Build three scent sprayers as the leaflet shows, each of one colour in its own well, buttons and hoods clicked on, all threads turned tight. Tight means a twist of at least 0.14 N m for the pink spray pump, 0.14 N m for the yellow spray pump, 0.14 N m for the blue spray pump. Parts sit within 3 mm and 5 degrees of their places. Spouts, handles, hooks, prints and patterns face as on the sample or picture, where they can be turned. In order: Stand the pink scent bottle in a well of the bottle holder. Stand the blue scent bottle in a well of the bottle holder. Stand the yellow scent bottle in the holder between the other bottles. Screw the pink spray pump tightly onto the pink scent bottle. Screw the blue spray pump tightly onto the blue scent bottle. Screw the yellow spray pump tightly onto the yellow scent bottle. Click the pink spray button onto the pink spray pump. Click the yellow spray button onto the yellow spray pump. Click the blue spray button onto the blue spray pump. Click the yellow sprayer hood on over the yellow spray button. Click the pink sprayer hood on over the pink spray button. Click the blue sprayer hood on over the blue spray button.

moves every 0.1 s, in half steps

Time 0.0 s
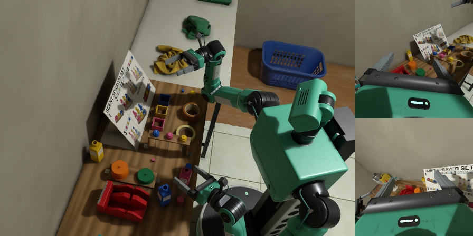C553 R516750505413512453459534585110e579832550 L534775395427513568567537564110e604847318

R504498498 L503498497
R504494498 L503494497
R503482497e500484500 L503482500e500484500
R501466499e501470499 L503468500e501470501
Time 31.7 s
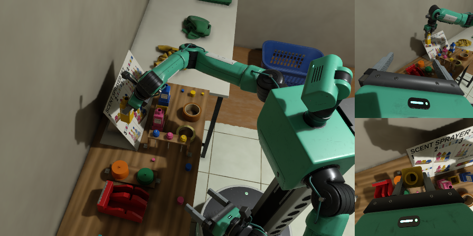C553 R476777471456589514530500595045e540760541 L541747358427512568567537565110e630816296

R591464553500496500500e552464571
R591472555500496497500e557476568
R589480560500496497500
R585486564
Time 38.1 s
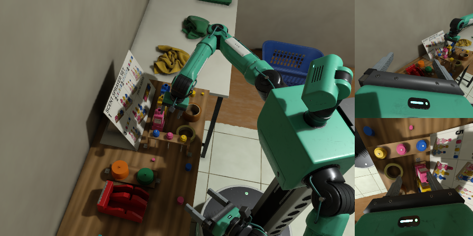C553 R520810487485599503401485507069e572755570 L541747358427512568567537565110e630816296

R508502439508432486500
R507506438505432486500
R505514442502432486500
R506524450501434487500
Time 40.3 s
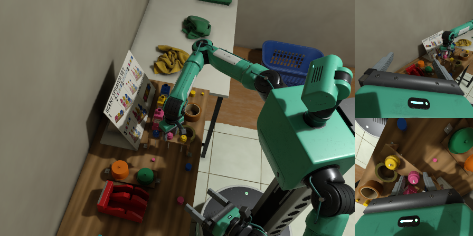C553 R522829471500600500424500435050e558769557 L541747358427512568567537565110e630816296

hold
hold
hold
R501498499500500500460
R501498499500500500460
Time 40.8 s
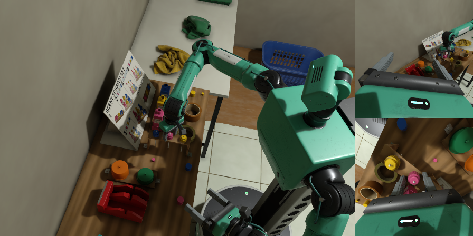C553 R522829471500600500424500435038e558769557 L541747358427512568567537565110e630816296

R503498500500500500462
hold
R501490501
R501476501
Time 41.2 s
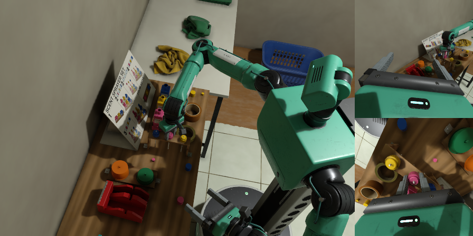C553 R522828471500600500424500435030e558769557 L541747358427512568567537565110e630816296

R503454500500498500500
R503434500501496501500
R501422499501488501500
R503418500501476499500e486472495
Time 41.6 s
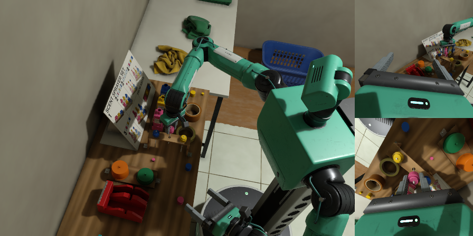C553 R522814471500600501429500430030e557765557 L541747358427512568567537565110e630816296

R501420501501470499500e486468495
R501420501500468500500
R499420510500466500500
R492426526500464500500
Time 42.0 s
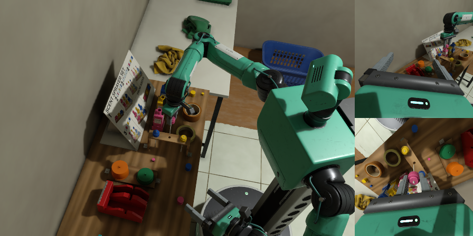C553 R521796472500600500448500415030e555759557 L541747358427512568567537565110e630816296

R484434543500464500500
R480448556500466500500
R476458566501466499500
R474468569501466499500
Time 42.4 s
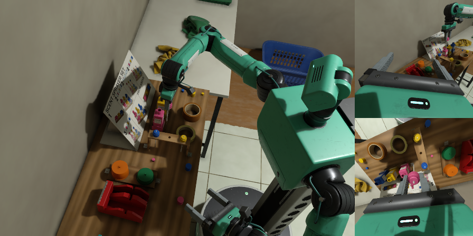C553 R516786485501600500472500404030e560753562 L541747358427512568567537565110e630816296

R472478570500466500500
R472486573501466501500
R474500569501466501500
R476518560500468500500
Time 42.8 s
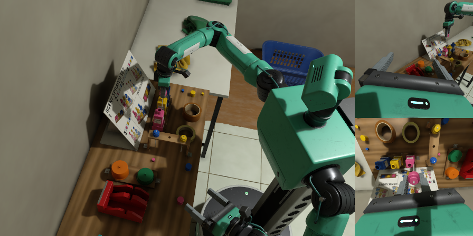C553 R510785500500600500497500400030e568750568 L541747358427512568567537565110e630816296

R484530543500474500500
R494532521501480501500
R499522507501488501500
hold
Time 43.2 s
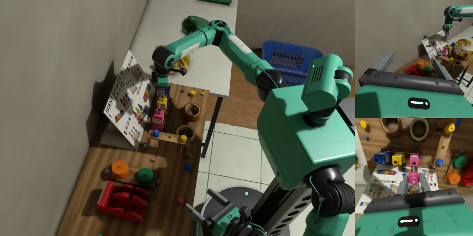C553 R508791505500600501509501400030e572750570 L541747358427513568567537565110e630816296

hold
hold
hold
R503516497
R503536497
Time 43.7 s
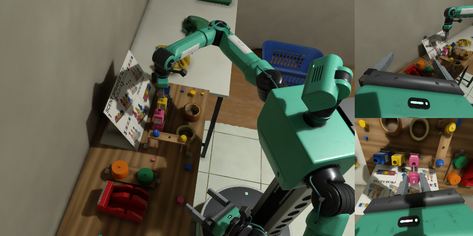C553 R508793505500600501509501400030e572750570 L541747358427512568567537565110e630816296

R503560500
R503578500
R501584499499500501500
R503578497
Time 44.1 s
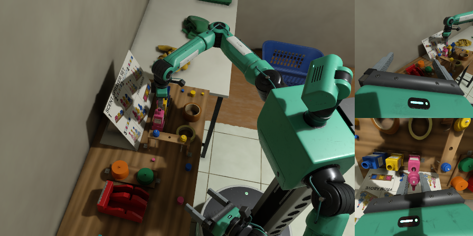C553 R508810505500600500509500400030e574753571 L541747358427513568567537565110e630816296

R504560498
R504540498
R501518499
R501504499500500500500
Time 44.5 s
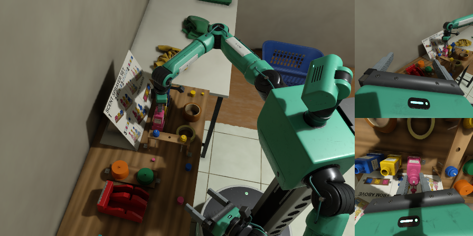C553 R508818505500600500509500400030e574755570 L541747358427512568567537565110e630816296

hold
R503496500
hold
hold
hold
R501496499
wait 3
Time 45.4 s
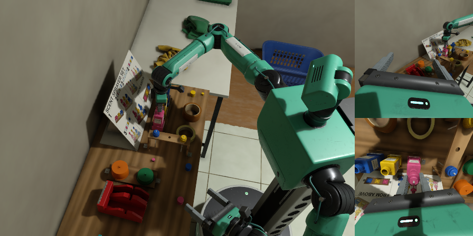C553 R508818505500600500509500400030e573755570 L541747358427512568567537565110e630816296

R508504500499500516500
R513512501498500528500
R511510503497500527500
R506506500498500517500
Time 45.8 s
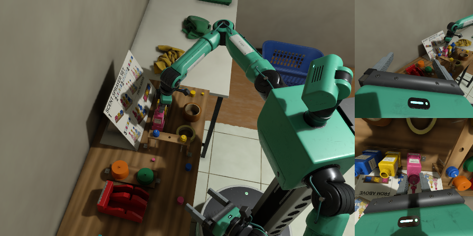C553 R510820505484599499509500400030e580752574 L542747359427512568567537565110e630816296

R500504497499500507500
R494502497
R493498499
R496498499
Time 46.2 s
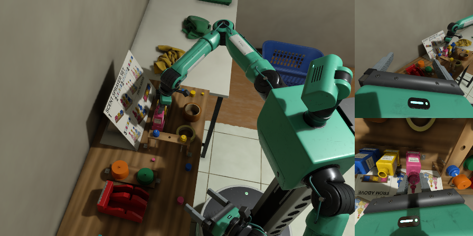C553 R508821505483598499509500400030e580752574 L541747358427513568567537565110e630816296

R500500500503500489500
R500502500502500477500
R501504499502500474500
R504504498502500480500e471512484
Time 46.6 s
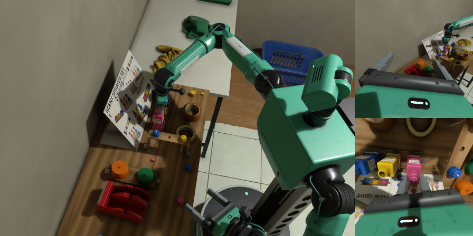C553 R508822505497600500509500400030e575755571 L541747358427513568567537565110e630816296

R504500498501500490500
hold
hold
R503498500
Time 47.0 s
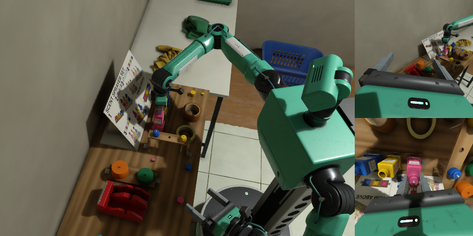C553 R508822505500600500509500400030e573755570 L541747358427512568567537565110e630816296

hold
hold
hold
R501500499
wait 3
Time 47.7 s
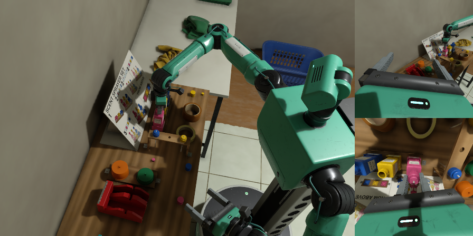C553 R508822505500600500509500400030e573755570 L541747358427512568567537565110e630816296

R504504498
R506510500500504500500
R503508500500522500500
R503502500500544500500
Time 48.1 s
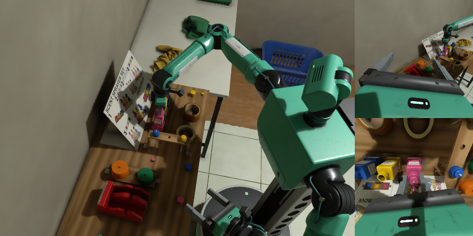C553 R508823505500600500498500400030e573755570 L542747358427512568567537565110e630816296

R503502500501572499500
R503502500501592499500
R503502500500600500500
R503502500500604500500
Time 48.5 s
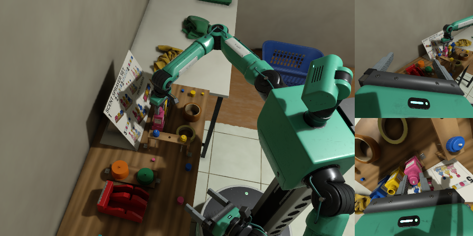C553 R508823505500600500437500422030e573756570 L541747358427512568567537565110e630816296

R503502500499604499500
R501502499499606499500
R503502500500606500500e493496496
R503502500500606500500
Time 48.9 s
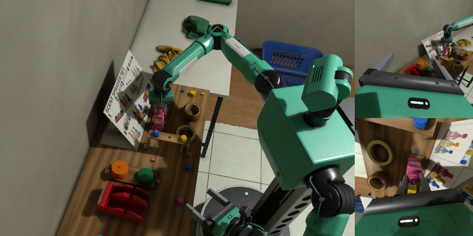C553 R508823505500600501401500489030e573756570 L541747358427512568567537565110e630816296

R503502500500604500500
R503502500499604499500
R501502499499604499500
R503502500500604500500
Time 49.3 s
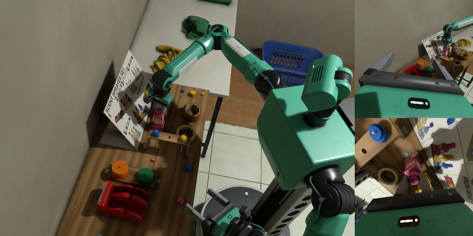C553 R508824505500600501421500561030e573756570 L541747358427512568567537565110e630816296

R503502500500604500500
R503502500500604500500
R501502499499606499500
R501502499499606499500
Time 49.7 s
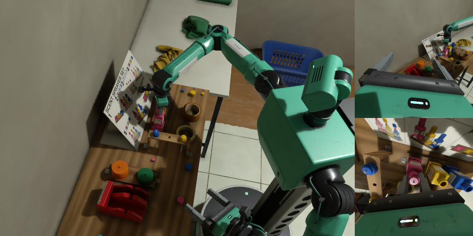C553 R508824505500600501485499599030e573757570 L541747358427512568567537565110e630816296

R503502500500604500500
R503502500500604500500
R503502500499604499500
R501502499499604499500
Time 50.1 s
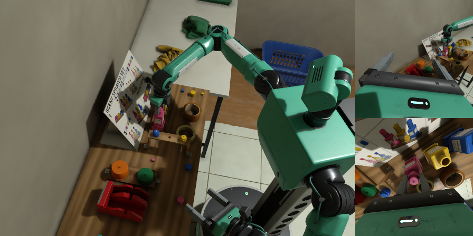C553 R508824505500600501559499581030e574758570 L541747358427512568567537565110e630816296

R501502499500604500500e496496499
R501502499500604500500
R503502500499604501500
R503502500499604501500
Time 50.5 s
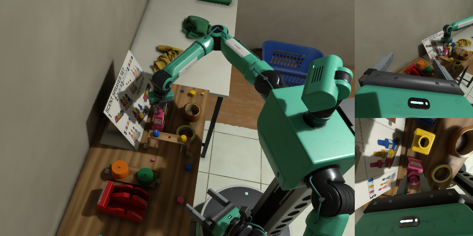C553 R508824505500600501598500518030e573757570 L541747358427512568567537565110e630816296

R501502499500604500500
R501502499500598500500
R501502499499560501500
R503502500499522501500
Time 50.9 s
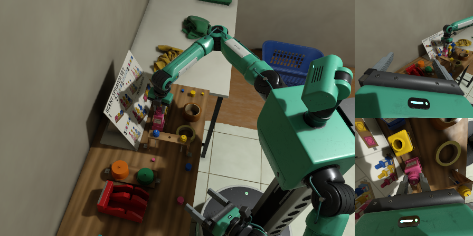C553 R508824505500600501593500463030e573758570 L541747358427512568567537565110e630816296

hold
hold
R501502499500478500513
R501502499500454500500
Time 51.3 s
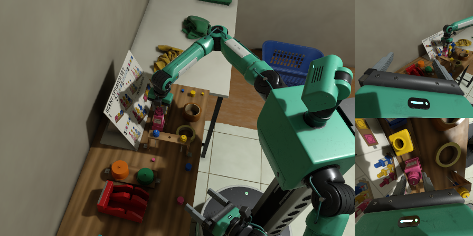C553 R508824505500600501596500473043e573758570 L541747358427512568567537565110e630816296

R501500499500426500500
R503496500499408501500
R503496500499400501500
R503498500500398500500
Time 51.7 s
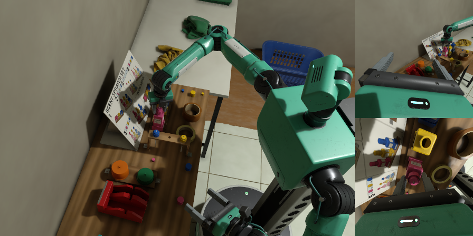C553 R508824505500600500592500539043e574758570 L541747358427512568567537565110e630816296

R501498499500396500500
R501498499500396500500
R501498499499396501500
R503498500499398501500e499496499
